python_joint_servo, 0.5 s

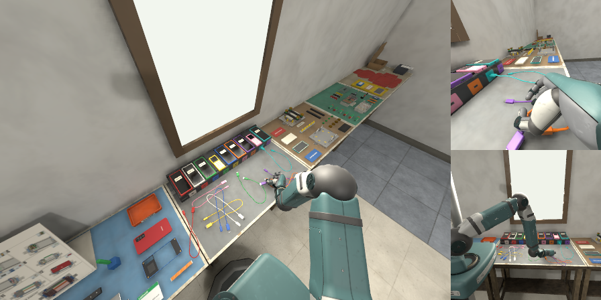R joints -42 62 110 -52 62, 485 431 25, 6 77 -64, 100 -5 2, 11, tips 17 28 106, 17 66 107, 6 43 74. Torso joints 698. Base. Head 52 50. Camera -13 233 825, 40 51 -77, 79 -62 0
arm.servo_j([-0.732, 1.074, 1.926, -0.908, 1.085])
arm.gripper.move(0.011)
arm.move_thumb(0.017, 0.028, 0.106)
arm.move_index(0.017, 0.066, 0.107)
arm.move_middle(0.006, 0.043, 0.074)
torso.move(0.698)
base.move(0.000, 0.000, 0.000)
head.move(0.908, 0.873)

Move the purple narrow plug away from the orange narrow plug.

arm.servo_j([-0.768, 1.177, 1.683, -0.769, 1.090])
arm.move_index(0.018, 0.066, 0.107)
